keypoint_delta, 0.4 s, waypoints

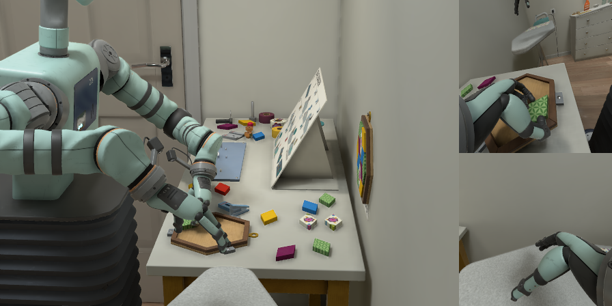R -58 502 1001, 25 91 34, 80 0 -60, 81, tips 13 -10 103, 18 89 104, 3 90 105. L -110 689 1442, -41 90 -18, -43 -2 90, 20, tips 13 -16 91, 14 -60 92, 5 -37 57. Base. Camera 705, -1 34 94, 100 2 0

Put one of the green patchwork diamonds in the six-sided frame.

R500500500 L499504501502499496499499504t500499499i500503499m500500500 B500500500
